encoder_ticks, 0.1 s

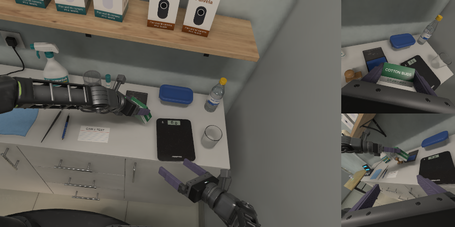R joints -6 -21 -68 139 38 62 70, 326 -306 996, 64 65 -40, 52 -75 -40, 110. L joints -23 35 12 105 122 -15 44, 575 -149 980, 51 -46 -73, -59 -80 9, 79. Torso joints 536. Camera -1 -181 1750, 59 -11 -80, 5 -99 16
1974,1807,1269,3627,2481,2755,2849,110,1786,2446,2182,3238,3431,1877,2553,79,536

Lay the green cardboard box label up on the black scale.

1974,1808,1269,3627,2481,2756,2849,110,1743,2498,2160,3209,3420,1957,2527,78,536
